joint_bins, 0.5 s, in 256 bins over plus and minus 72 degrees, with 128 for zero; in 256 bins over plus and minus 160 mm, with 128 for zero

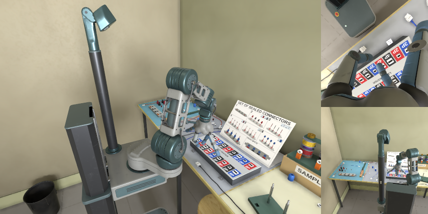R joints 57 -82 12 123 -8 46 20, 420 28 117, -5 8 -100, 98 20 -3, 20, tips 0 -19 157, 124 0 138, 0 19 157, -124 0 138. Torso joints 592. Base. Camera -75 -686 731, 31 86 -40, 93 -36 -5

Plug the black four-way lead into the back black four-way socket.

133 119 119 145 139 120 137 32 128 128 128 128 128 128 128 128 128 128 128 128 128 128 128 128
